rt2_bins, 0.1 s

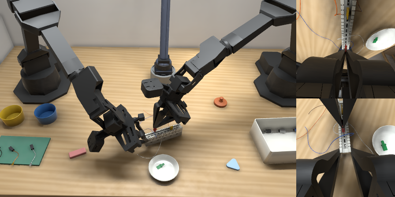R 336 -69 832, -21 53 -82, 93 36 -1, 19. L 322 -34 878, 19 -47 -86, 93 38 0, 0. Camera 805 -54 1431, -73 0 -68, -1 100 1

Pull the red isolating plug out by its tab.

0 128 128 128 128 128 128 220 128 128 128 128 128 128 255
